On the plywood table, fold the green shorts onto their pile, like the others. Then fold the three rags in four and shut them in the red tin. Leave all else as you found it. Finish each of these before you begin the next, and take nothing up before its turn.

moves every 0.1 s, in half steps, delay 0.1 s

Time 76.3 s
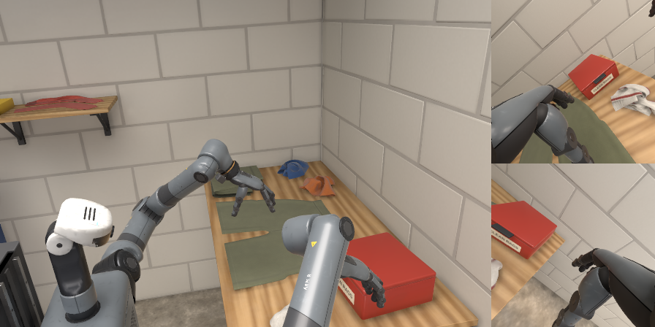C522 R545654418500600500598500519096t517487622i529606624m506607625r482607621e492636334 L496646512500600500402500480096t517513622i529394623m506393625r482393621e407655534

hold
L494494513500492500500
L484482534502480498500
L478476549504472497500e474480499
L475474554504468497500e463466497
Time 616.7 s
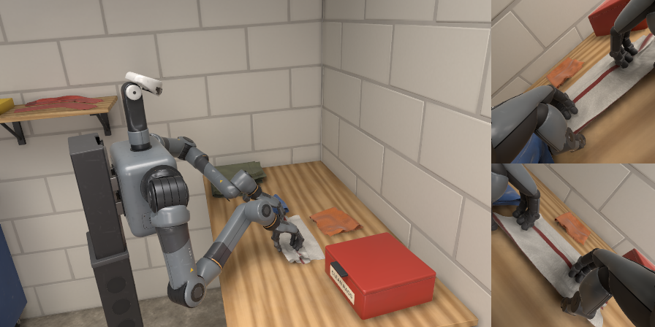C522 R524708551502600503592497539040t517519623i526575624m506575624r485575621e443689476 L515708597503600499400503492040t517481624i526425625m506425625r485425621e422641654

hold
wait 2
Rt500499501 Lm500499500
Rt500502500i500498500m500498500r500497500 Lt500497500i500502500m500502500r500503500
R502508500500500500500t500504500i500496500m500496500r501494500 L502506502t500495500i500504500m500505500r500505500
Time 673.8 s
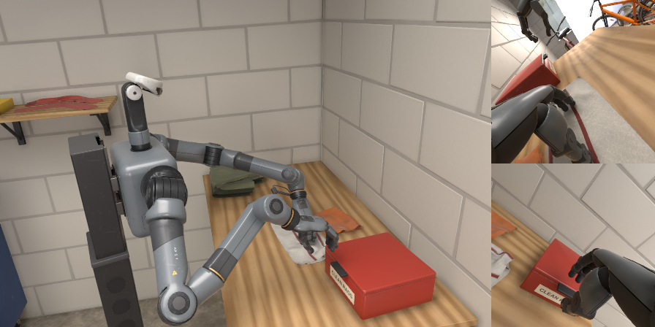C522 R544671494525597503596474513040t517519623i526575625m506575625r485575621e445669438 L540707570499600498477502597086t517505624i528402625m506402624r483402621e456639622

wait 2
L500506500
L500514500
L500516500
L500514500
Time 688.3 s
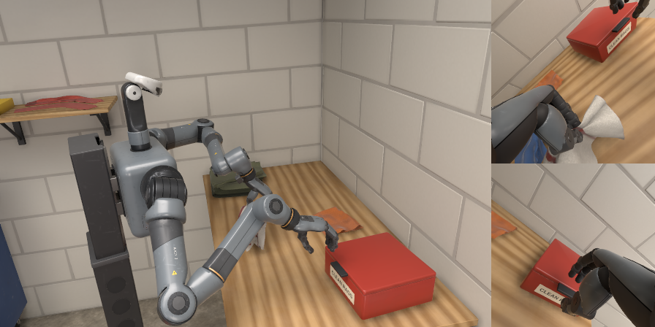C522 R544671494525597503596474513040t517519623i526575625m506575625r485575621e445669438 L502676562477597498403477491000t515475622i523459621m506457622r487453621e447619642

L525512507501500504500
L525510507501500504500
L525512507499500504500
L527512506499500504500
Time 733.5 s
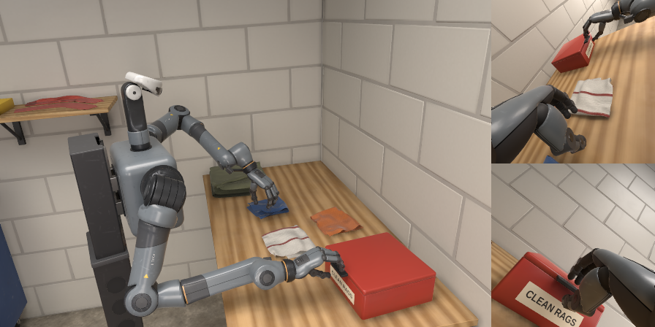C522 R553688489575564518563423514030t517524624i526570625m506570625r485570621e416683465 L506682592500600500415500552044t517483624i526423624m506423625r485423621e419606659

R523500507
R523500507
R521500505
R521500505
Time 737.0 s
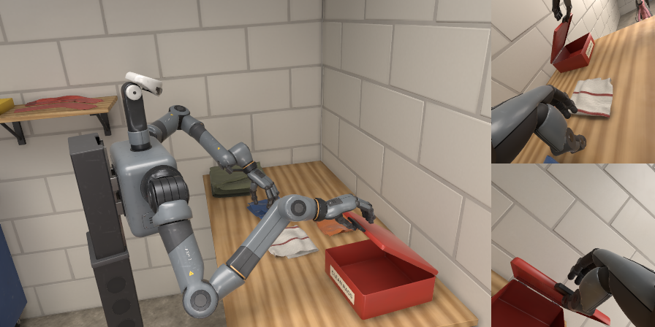C522 R575648494561579511577438514030t517524624i526570625m506570625r485570621e461677454 L506682592500600500415500552044t517483624i526423624m506423625r485423621e419606659

R540456511499504508500
R540460513499502508500t501501499
R538464511499502506500
R536470509499502506500t500501499
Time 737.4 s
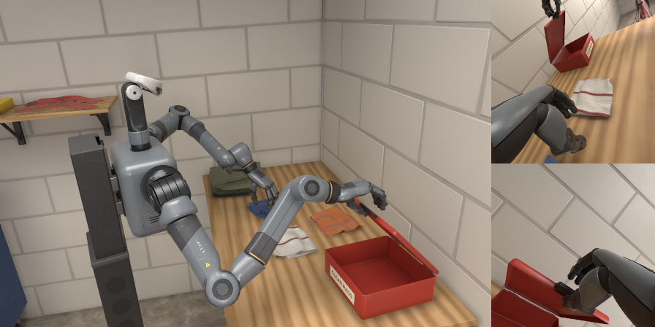C522 R583639496556582509581443512030t517524624i526570625m506570625r485570621e475671456 L506682592500600500415500552044t517483624i526423624m506423625r485423621e419606659

R529474508
R517484506498500502500
hold
hold
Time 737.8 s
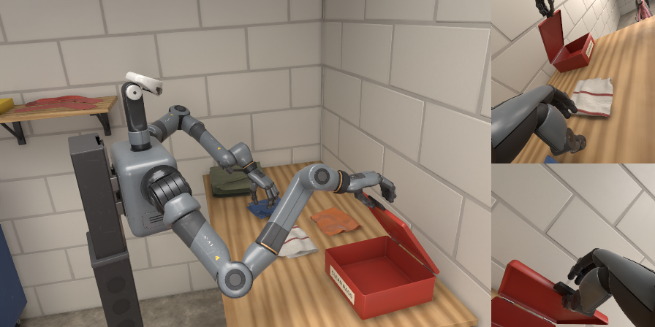C522 R587636497554584508583445513030t517524623i526570625m506570625r485570621e481667457 L506682592500600500415500552044t517483624i526423624m506423625r485423621e419606659

hold
R517490504500500502500t500499500i500495500m500494499r500495500
R534480510501502506500
R542476513499502506500i499495500m500494500r500495500
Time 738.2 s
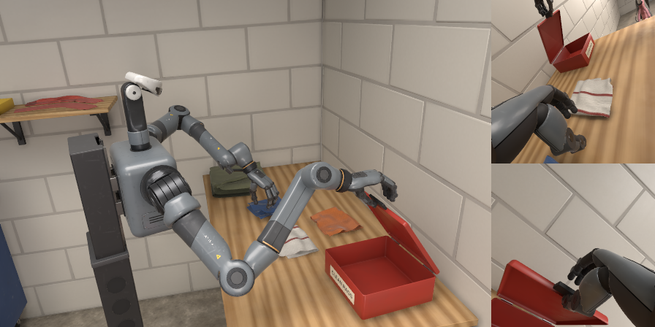C522 R590634498553585508584447512027t517523623i525566625m506566624r486567621e485664458 L506682592500600500415500552044t517483624i526423624m506423625r485423621e419606659

R542480513499502506500i500495500m500495500r500495500
R540482513499502506500t500509498i500496498m500499499r500495500
R540482511499502506500t500508499i500498499m500501499
R542484513499502506500t500508499i500498499m500500499r500496500
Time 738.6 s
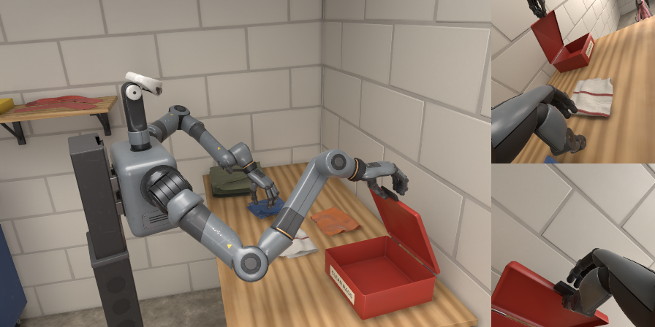C522 R599630501548587506587451511018t517528622i525561623m506563624r486561621e494657463 L506682592500600500415500552044t517483624i526423624m506423625r485423621e419606659

R544484512499502506500m500499500
R546486514499502506500t500504499i500498500m500498500
R546488514499502506500t501504499i500497500m500498500r500499500
R548490514501502506500t501506499i500497500m500498500r500498499
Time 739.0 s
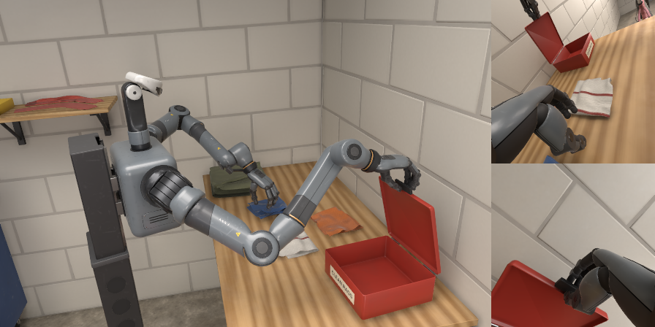C522 R609627503544590505589456511013t517531622i525559624m506562624r486559621e502649469 L506682592500600500415500552044t517483624i526423624m506423625r485423621e419606659

R548490514501502506500t501507499i500496499m500498500
R544494514499502506500t501508498i500496499m500497500
R540496511499502504500t501509498i500496499m500497500
R534496510500502502500t501510497i500496499m500497499
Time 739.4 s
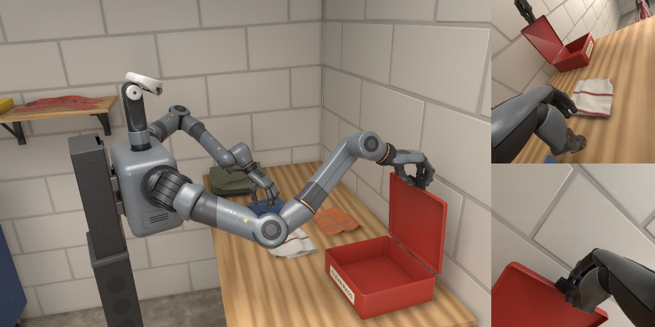C522 R619626506539592504591461510007t517534622i524555623m506559624r486561622e507641476 L506682592500600500415500552044t517483624i526423624m506423625r485423621e419606659

R529496508500502502500t501511497i500496499m500497499
R529498508500502502500t502512497i500495499m500496499
R529498508498502502500t502512496i500494498r500495498
R525500507498502502500t502510498i500495499r500495498
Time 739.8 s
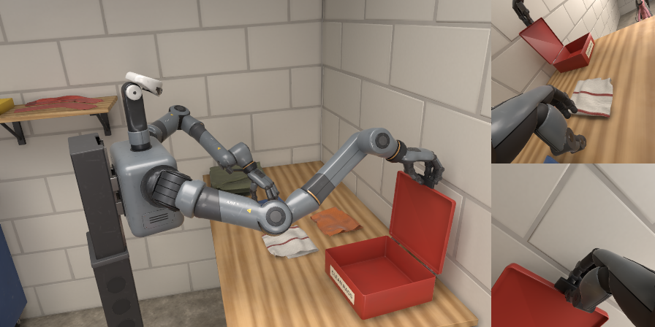C522 R626626508536593504593464509005t516535622i524555623m506558624r486562622e511634481 L506682592500600500415500552044t517483624i526423624m506423625r485423621e419606659

R521500505500502502500t502506499i500498499m500497499r500496498
R519500506t502503499i500499499m500498499
R517502504500502500500t502502500i500500499m500499499r500496499
R512502502t502502500i500501501r500497499
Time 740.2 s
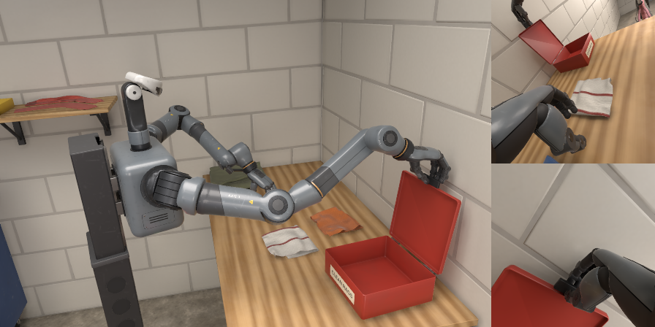C522 R629626509534594504593465508008t516532623i524555623m506558624r486562622e512629485 L506682592500600500415500552044t517483624i526423624m506423625r485423621e419606659

Rt502501500i500502501m500501500r500498499
hold
Rt501501499
Rt500501500i500501500
R502498502500500498500i500502500m500501500r500499500
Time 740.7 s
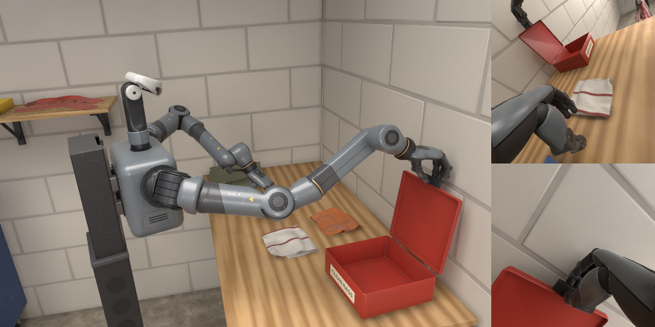C522 R630626509535594503593465508012t516530623i524557624m506559624r486561621e513629486 L506682592500600500415500552044t517483624i526423624m506423625r485423621e419606659

R504494501499500496500t500501500i500505500m500503500r500501500
R504490501499500494500i501506501m500505501r500503500
R504486499501500492500
R502480500501500492500t502504499m500502500
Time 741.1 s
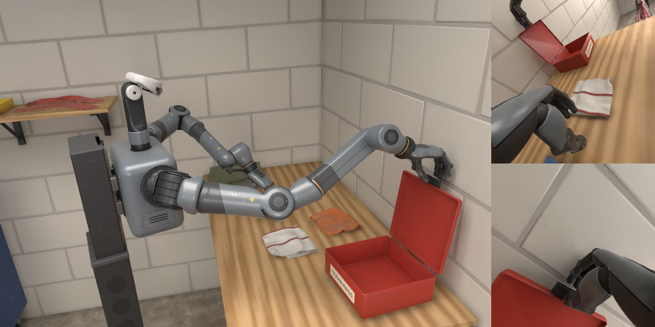C522 R631624509538592503592462508020t516526624i525563625m506563625r486563621e512629486 L506682592500600500415500552044t517483624i526423624m506423625r485423621e419606659

R500478500501500492500t502505499
R500476502501500490500t502506499
R496480503503500490500
R474488499501498494500t501506499
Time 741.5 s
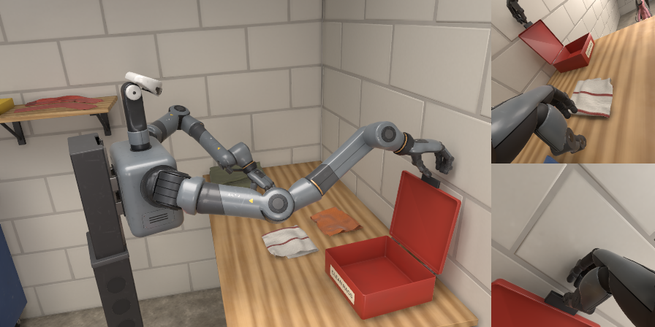C522 R631619509544589504589455508018t517529624i525563625m506563624r486564621e512630484 L506682592500600500415500552044t517483624i526423624m506423625r485423621e419606659

R449494499t501504500
R437494496500496500500t500499500e482540454
R433494495500494502500
R432504503501494504500t499498500
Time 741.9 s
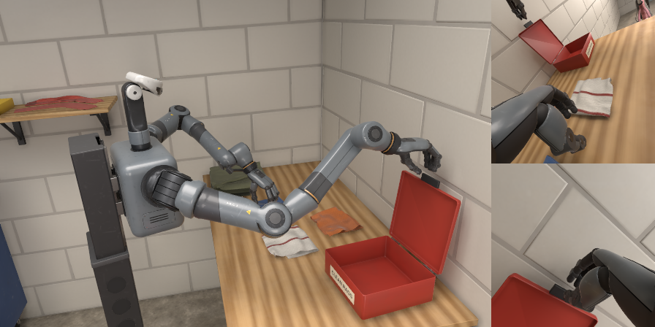C522 R619618509545589505588454511016t517531623i525563625m506563624r486564621e508638476 L506682592500600500415500552044t517483624i526423624m506423625r485423621e419606659

R431516513499492506500
R432522519497490508500
R432524521497490510500
R432522521499490510500
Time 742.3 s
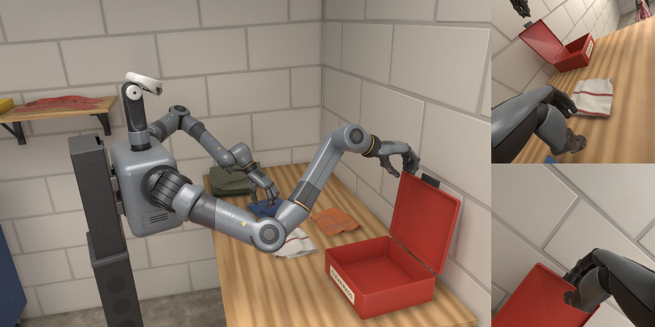C522 R604622513541591507590459517016t517531623i525563625m506563624r486564621e504646471 L506682592500600500415500552044t517483624i526423624m506423625r485423621e419606659

R436520519499490508500
R459512510499494506500
R484506504
hold
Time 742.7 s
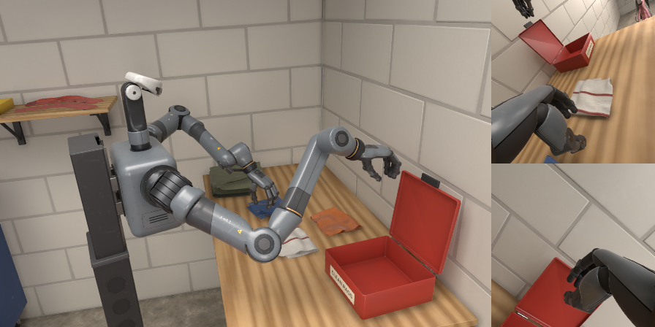C522 R595625515537593508590462521016t517531623i525563625m506563624r486564621e501650469 L506682592500600500415500552044t517483624i526423624m506423625r485423621e419606659

hold
B500500501
B500500510
B500500527
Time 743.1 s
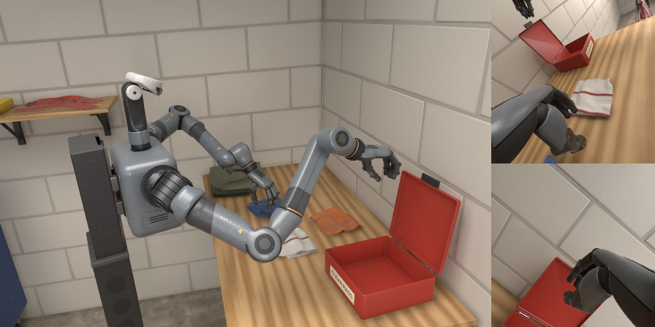C522 R596625517536593509590463521016t517531623i525563625m506563624r486564621e502650470 L505682593500600500414500552044t517483624i526423624m506423625r485423621e418606660

R499498504 L498500502 B500500547
L497500506 B500500560
R497498508 B500500563
B500500557
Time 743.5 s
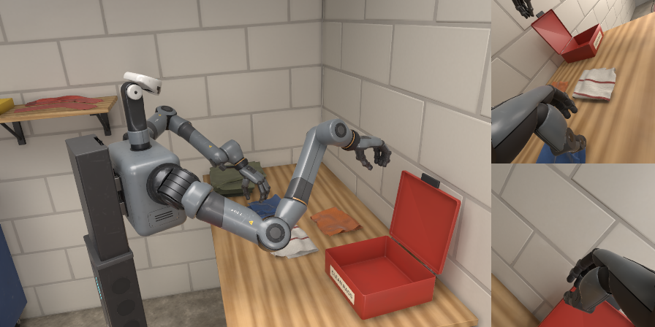C522 R595625549534593514586463536016t517531623i525563625m506563624r486564621e510650487 L494682610500600500407500538044t517483624i526423624m506423625r485423621e397606661

B500500544
B500500526
R503500494 L503500496
R503500494
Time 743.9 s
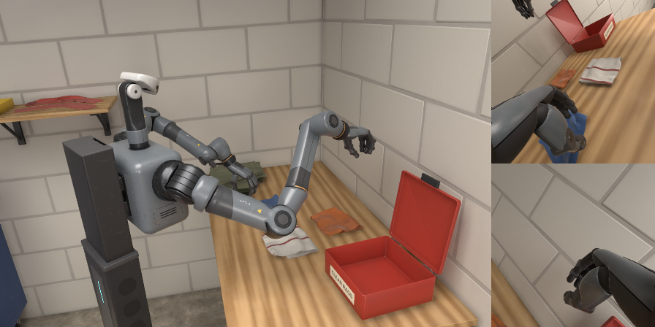C522 R593624567533593517582463543016t517531623i525563625m506563624r486564621e514650498 L487682618500600500404500529044t517483624i526423624m506423625r485423621e385606661

hold
R500500498
hold
hold
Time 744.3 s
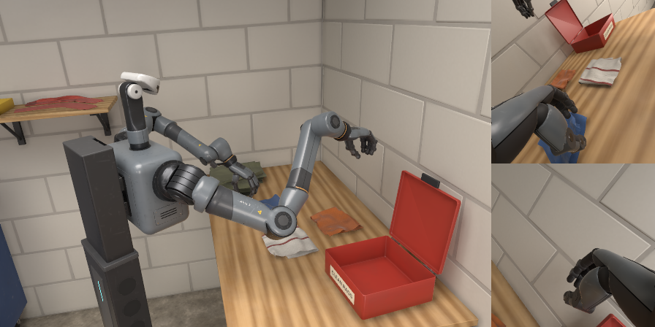C522 R593625565533593517582463543016t517531623i525563625m506563624r486564621e514650497 L487682617500600500404500529044t517483624i526423624m506423625r485423621e387606661

hold
hold
R484526502499502504500t500495500i500505500m500505500r500505500
R466552505497504506500t500489500i501510500m500511500r499510500
R458564506495504509500t500484500i501515500m500515500r499514500
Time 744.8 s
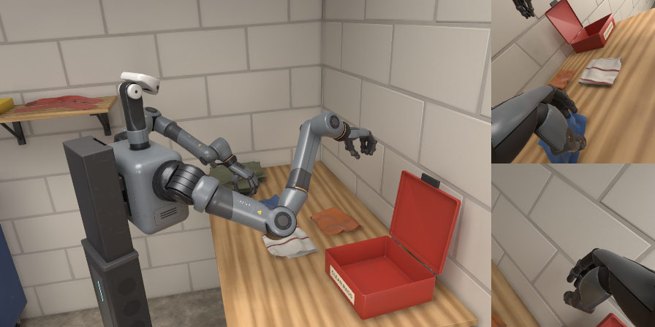C522 R591628566531594516583465542021t517528623i525566625m506566624r486566621e512653496 L487682617500600500404500529044t517483624i526423624m506423625r485423621e386606661

R458562506495504509500t500482500i502517500m500517500r499516500
R458562506497504508500t500486500i501513500m500513500r499513500
R460562505497504508500
R460562505495504509500
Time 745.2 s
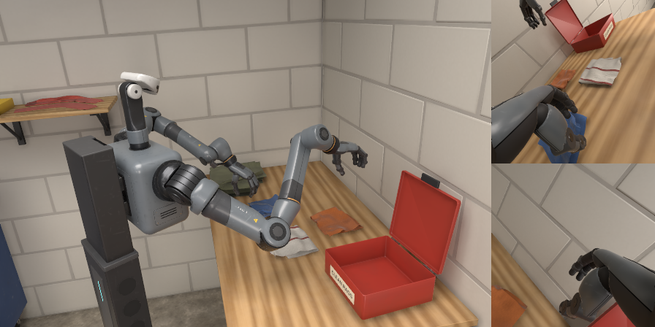C522 R582642567527596513587470540058t517509623i527584625m506584624r484584621e507661494 L487682617500600500404500529044t517483624i526423624m506423625r485423621e386606661

R461564507495504509500
R460564505495504509500
R460564503495504511500
R462560505495504509500
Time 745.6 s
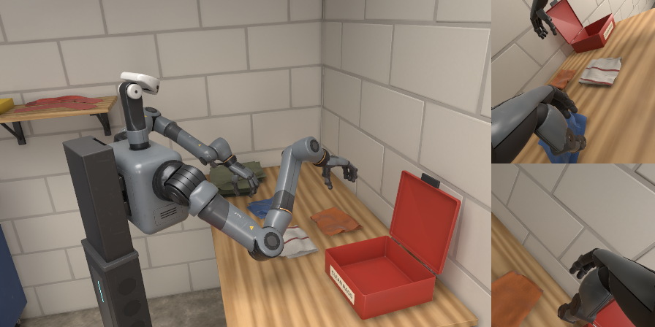C522 R573656568521597509589477539062t517507623i527585625m506586624r484586621e501667492 L487682617500600500404500529044t517483624i526423624m506423625r485423621e386606661

R460562505497504508500
R460562505497504508500
R460562505495504511500
R460562503495506511500
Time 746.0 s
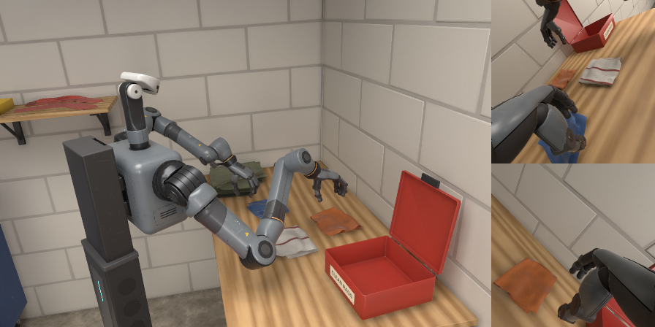C522 R564669569515599506592484536062t517507623i527585625m506586624r484586621e495673491 L487682617500600500404500529044t517483624i526423624m506423625r485423621e386606661

R460562501496506513500e477518491
R458560502496506515500
R458560500496506515500
R460560499498508514500
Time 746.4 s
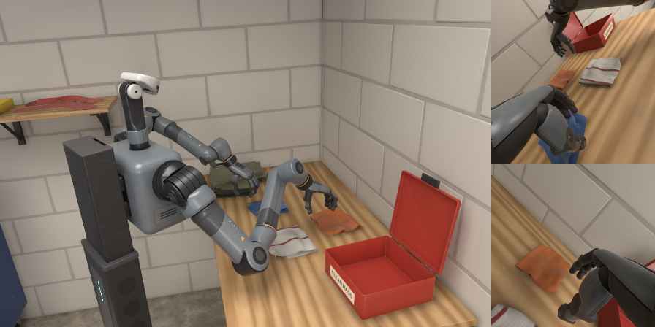C522 R555683569505600503594494532062t517507623i527585625m506586624r484586621e489677489 L487682617500600500404500529044t517483624i526423624m506423625r485423621e386606661

R460562499498508514500
R460560499496506513500
R462556501496506513500
R476536501
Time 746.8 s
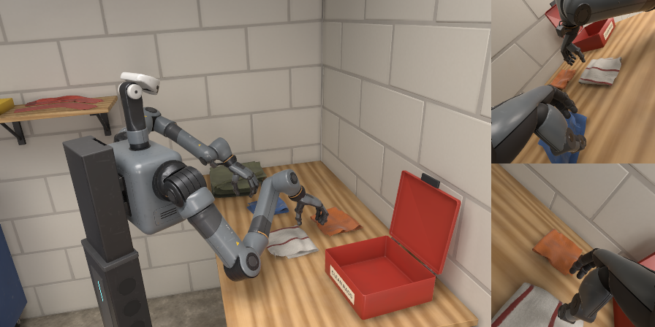C522 R546696569495600500596504527062t517507623i527585625m506586624r484586621e483681489 L487682617500600500404500529044t517483624i526423624m506423625r485423621e386606661

hold
hold
hold
hold
R502514498
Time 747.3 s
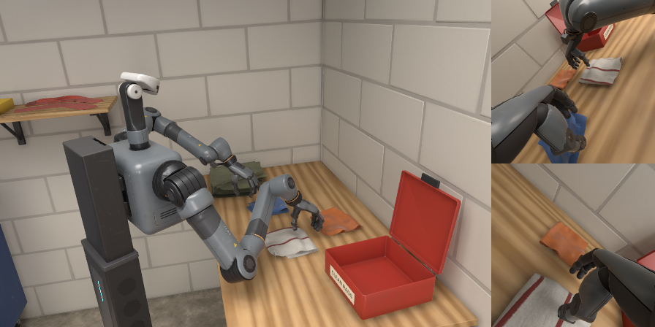C522 R544699569493600500596507526062t517507623i527585625m506586624r484586621e482681489 L487682617500600500404500529044t517483624i526423624m506423625r485423621e386606661

R504528497
R504534497
R502530498
R502518498
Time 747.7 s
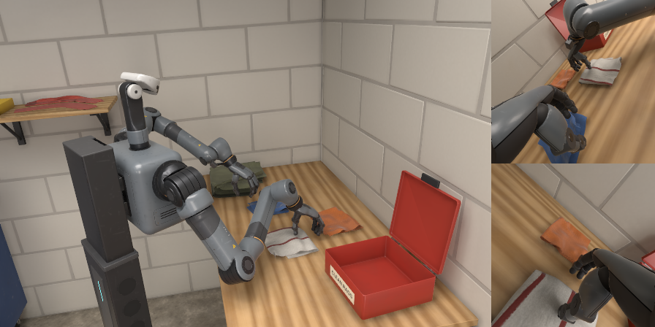C522 R545705569493600500596507526062t517507623i527585625m506586624r484586621e480682488 L487682617500600500404500529044t517483624i526423624m506423625r485423621e386606661

hold
R500500500
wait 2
R500500500
R500504500
R500512500
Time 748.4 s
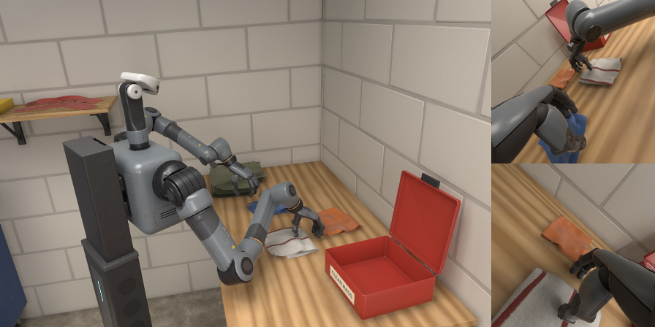C522 R545706569493600500596507526062t517507623i527585625m506586624r484586621e480682488 L487682617500600500404500529044t517483624i526423624m506423625r485423621e386606661

R500518500
R500518500
R498514500
hold
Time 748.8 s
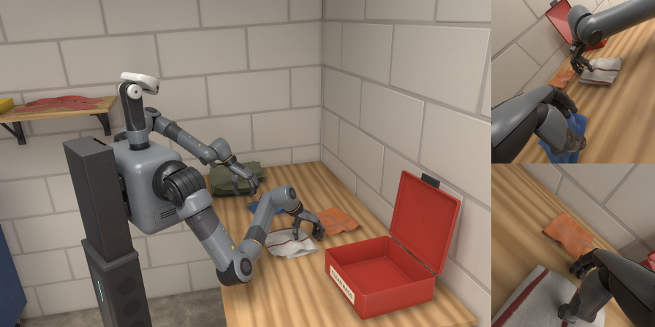C522 R545709569493600500596506526062t517507623i527585625m506586624r484586621e479682487 L487682617500600500404500529044t517483624i526423624m506423625r485423621e386606661

Ri500501500
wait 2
R496506501t500503501i500500499m500499501r500499500
R494506499t500506501i500496500m500495501r500495500
R494506499t500506500i500495500
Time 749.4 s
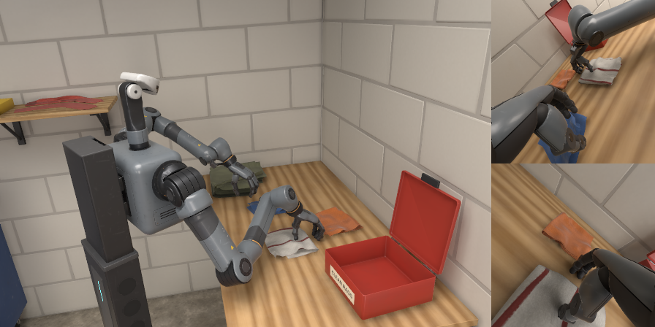C522 R544709569494600500596506526061t517508624i527585624m506586624r484585621e479682487 L487682617500600500404500529044t517483624i526423624m506423625r485423621e386606661

R492506499499500504500t500503499i499494500m500495500r500495500
R492506497t500503500i500495500m500495500r500495500
R492506497499500504500t500504500i500495500m500495500r500495500
R492506497499500504500i500495500m500495500r500495500
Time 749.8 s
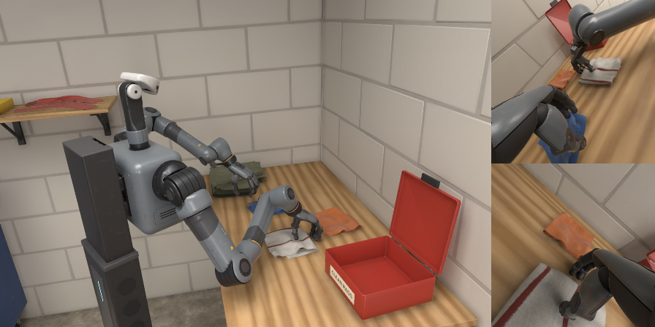C522 R543709569493600500596507526051t517513624i526579625m506582624r485579621e478683487 L487682617500600500404500529044t517483624i526423624m506423625r485423621e386606661

R492506497t500504500i500495500m500495500r500495500
R492506497499500506500t500504500i500495500r500495500
R492506497t500504500i500495500m500496500r500494500e503496496
R492506497t500504500i500495500m500496501r500494500e501498494 L502500500
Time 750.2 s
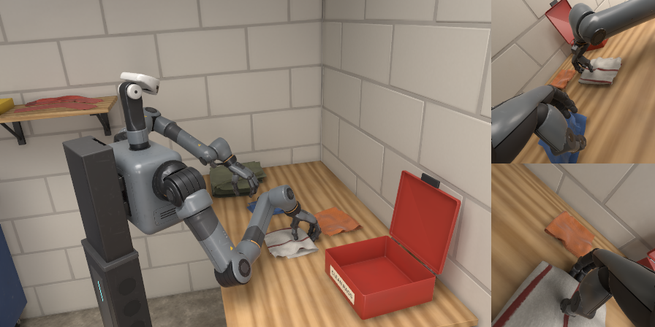C522 R542709568491600499596509526041t517518624i526574625m506578624r485572621e478682486 L487682617500600500404500529044t517483624i526423624m506423625r485423621e386606661

R492506497t500504500i500495500m500496501r501494500
R492504497t500504500i500495500m500496500r501494500
R492504497t500504500i500495500m500495500r501494500
R492504497t500505500i500495500m500495500r501494500
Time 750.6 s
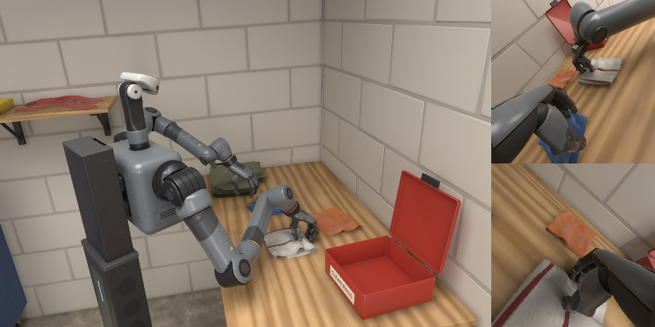C522 R541709568491600499596509526031t517523624i525568625m506573624r486565621e478682486 L487682617500600500404500529044t517483624i526423624m506423625r485423621e387606661

R494502497501500504500t500505500i500495500m500496500r501494500
R494502497t500505500i499494500m500495500r501494500
R494502499t500505500i499494500m500495500r501494499
R494502499t500505500i499494500r501494499
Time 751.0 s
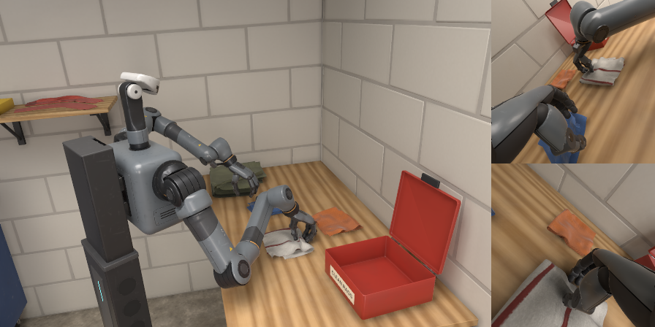C522 R539709567489599500596510526021t517528624i525562625m506567624r486558622e477683485 L487682617500600500404500529044t517483624i526423624m506423625r485423621e387606661

R494502499498500500500t500506499i499493499m500495500r501494500
Rt500506499i499493499m500495500r500495500
R496500501498500502500t500506499i499493499r500495500 L498500500
R498500500t500505500m500495500r500495500
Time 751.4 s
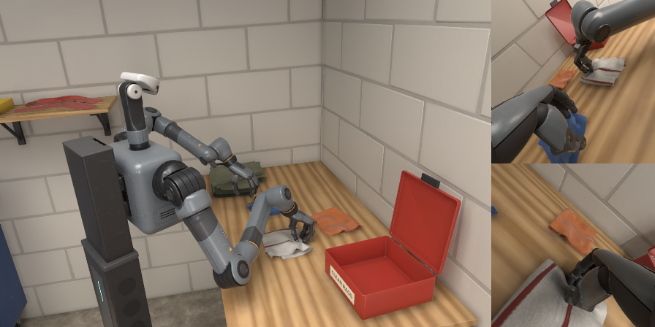C522 R538709567489599499596511526010t516533623i524556625m506561624r487552621e477683485 L487682617500600500404500529044t517483624i526423624m506423625r485423621e386606661

Ri499494500m500495500
Rt500505500m500495500
Rt501506500i499494499m500495500
Rm500495500
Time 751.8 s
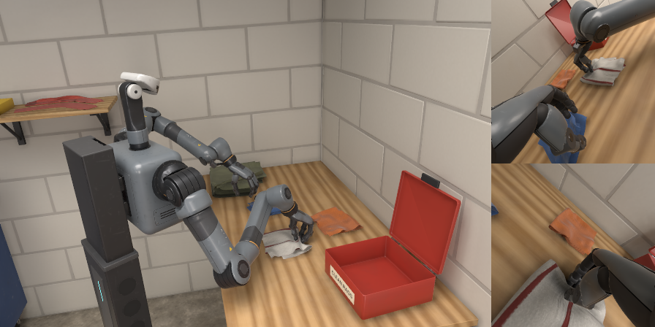C522 R538709567488599498596512526003t516534624i524552625m506556625r487548622e477683486 L487682617500600500404500529044t517483624i526423624m506423625r485423621e386606661

Rt501503499i500497499m500495500
Rm500494499
Rm500494499
Rt502521493i499490496m500496497
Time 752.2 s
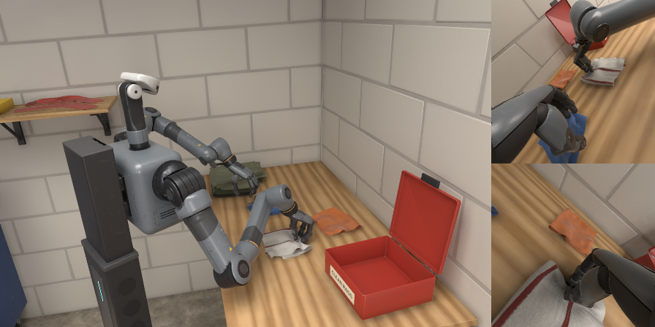C522 R538709567488599499596512526002t516533625i524551625m506552625r487548622e477683486 L487682617500600500404500529044t517483624i526423624m506423625r485423621e386606661

Rt505536485i499482492m500493495
Rt507547476i498476488m500489493
R500502498t507545476 L502500500
Rr500499499
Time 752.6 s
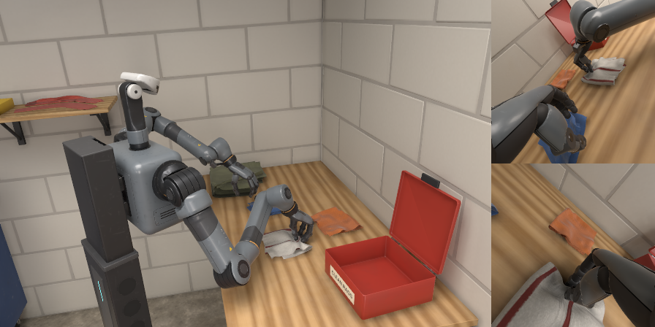C522 R538709567488599498596512526000t516536624i524550625m506552625r487548622e477683486 L487682617500600500404500529044t517483624i526423624m506423625r485423621e386606661

Rt507544476i498475487
hold
R498490500500500498500t507544476
R496474499501500496500
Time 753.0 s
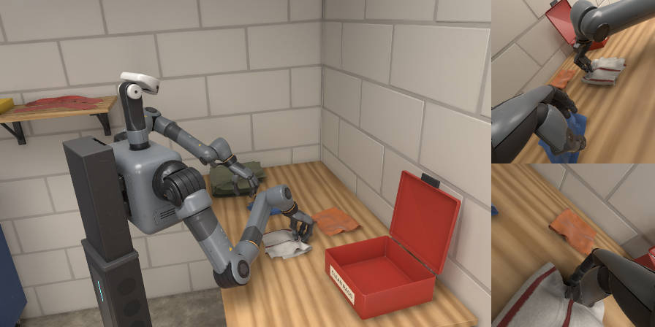C522 R538708567489599498596511526000t516536624i524551625m506552625r487549622e477683486 L487682617500600500404500529044t517483624i526423624m506423625r485423621e386606661

R496462499501500494500
R496460499499500494500
R494460499499500494500
R494460499499500494500
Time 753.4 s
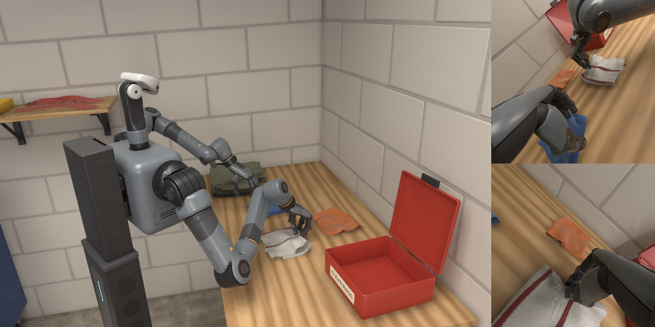C522 R537700567493600499596507526000t516536624i524551625m506552625r487549622e478682486 L487682617500600500404500529044t517483624i526423624m506423625r485423621e387606661

R489454495
R485448492
R481446491
R481442491
